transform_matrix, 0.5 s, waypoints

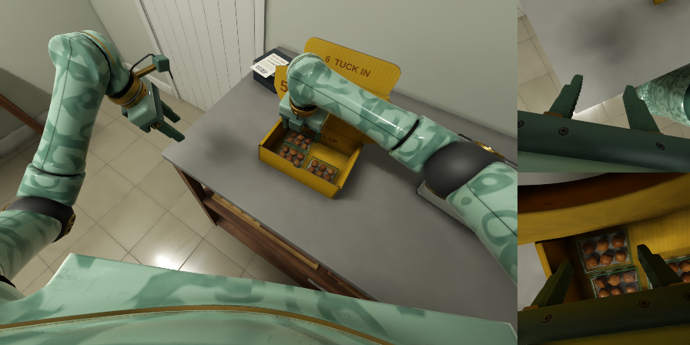R 565 -54 66, 23 -10 -97, -41 -91 0, 86. L 481 262 126, 18 -33 -93, -88 -47 -1, 55. Base. Head 8 61. Camera 156 9 534, 48 7 -87, 14 -99 0
right matrix: 0.883 -0.411 0.227 0.565 -0.398 -0.912 -0.102 -0.054 0.249 0.000 -0.968 0.066; gripper: 0.086
left matrix: 0.432 -0.884 0.180 0.481 -0.819 -0.468 -0.331 0.262 0.377 -0.005 -0.926 0.126; gripper: 0.055
base: 0.000 0.000 0.000
head: 0.141 1.061

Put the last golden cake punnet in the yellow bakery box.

right matrix: 0.886 -0.401 0.232 0.522 -0.389 -0.916 -0.100 -0.134 0.252 -0.002 -0.968 0.132; gripper: 0.089
left matrix: 0.432 -0.884 0.181 0.481 -0.820 -0.468 -0.330 0.262 0.377 -0.005 -0.926 0.126
